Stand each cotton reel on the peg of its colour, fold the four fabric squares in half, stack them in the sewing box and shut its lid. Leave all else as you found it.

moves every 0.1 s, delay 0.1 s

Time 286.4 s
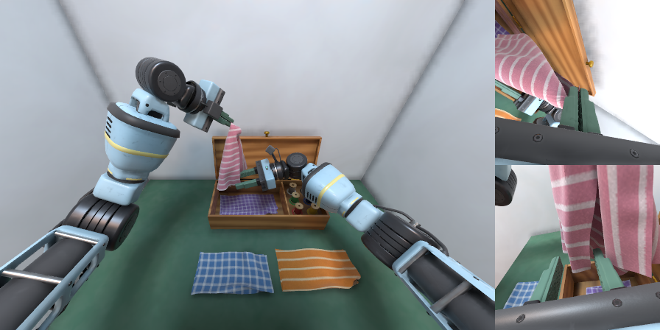C537 R489603356403524490490500599044e579589293 L486554367551564557543423548002e427578297 E500538

hold
hold
hold
hold
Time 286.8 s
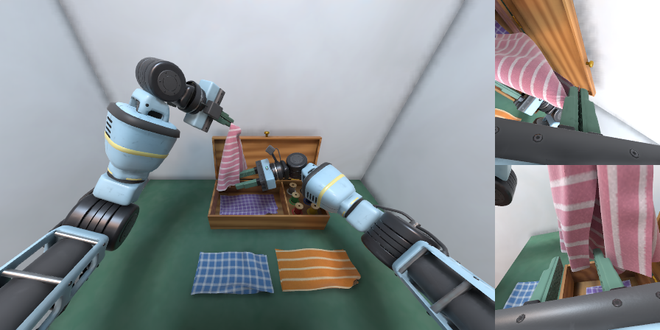C537 R489603356403524490490500599044e579589293 L486554367551564557543423548002e427578297 E500538

hold
R500500500500500500493
hold
R500500500500500500493
hold
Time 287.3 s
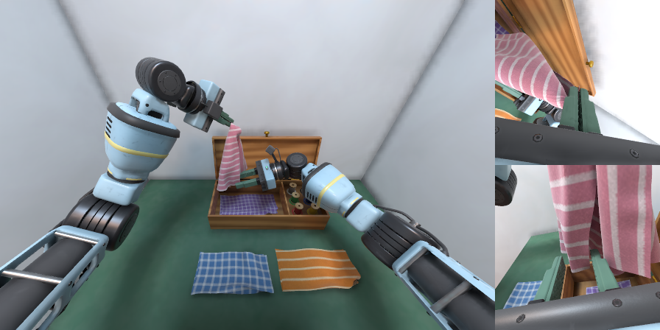C537 R489603356403524490490500599031e579589293 L486554367551564557543423548002e427578297 E500538

R500500500500500500493
hold
R500500500500500500493
hold
